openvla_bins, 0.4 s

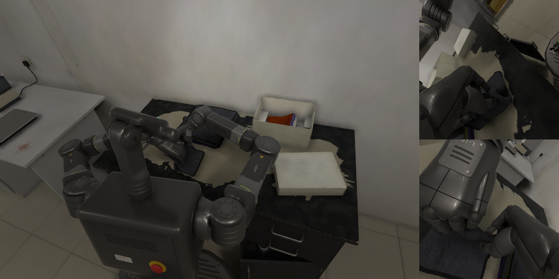R -123 37 1138, 6 76 64, -93 -20 32, 6, tips 15 24 125, 18 45 124, 6 45 64, -10 43 57, -22 42 52. L -140 97 1077, 20 54 82, -92 -18 34, 1, tips 14 -34 125, 16 -56 126, 7 -45 64, -10 -42 57, -22 -42 52. Base. Camera 870, -10 -71 -70

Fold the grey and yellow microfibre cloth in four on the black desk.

109 139 151 128 128 128 0 128 128 128 128 128 128 128 128 128 128 128 128 128 128 128 109 139 151 128 128 128 0 128 128 128 128 128 128 128 128 128 128 128 128 128 128 128 128 128 128
